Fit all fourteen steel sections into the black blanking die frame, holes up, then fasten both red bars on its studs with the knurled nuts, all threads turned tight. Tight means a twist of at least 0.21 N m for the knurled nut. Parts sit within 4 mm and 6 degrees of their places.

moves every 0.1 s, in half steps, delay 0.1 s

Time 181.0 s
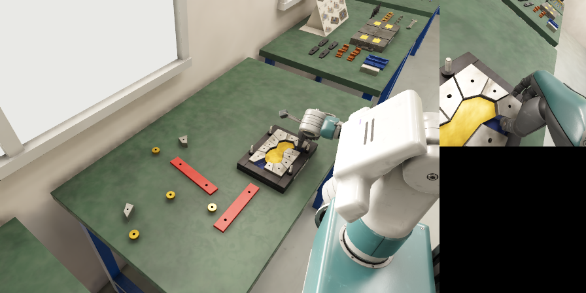C543 R584699468492599507548498587028t516517625i515575625m507545563r490543556l478542551e643644393

Rt500498500i500502500
Rt500495500i500505500m500499502r500499501l500499501
Rt499496500m500499505r500499502l500500503
Ri499503500m500498507r500498506l500499503
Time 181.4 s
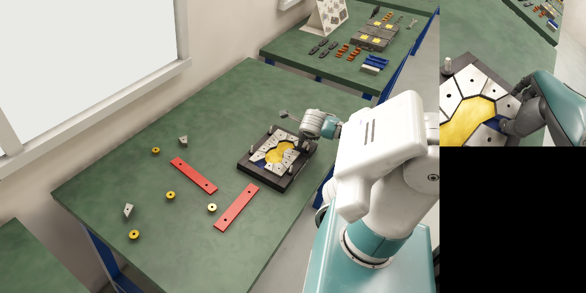C543 R584699468492599507549498587033t516514625i516579626m507544564r490542556l478541552e643644392

Rm500499507r500499504l501498506
Rm500500506r501498504
Rr501498503l500500503
Rr500499503l501500502
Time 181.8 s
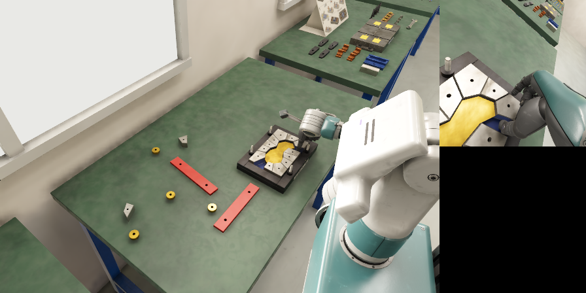C543 R584699468492599507549498587035t515512624i515581626m507543573r490540562l478539558e643644392

hold
hold
R498488498r500501501
R496474498i500501500r500501501
R486456499500498498500r500501501
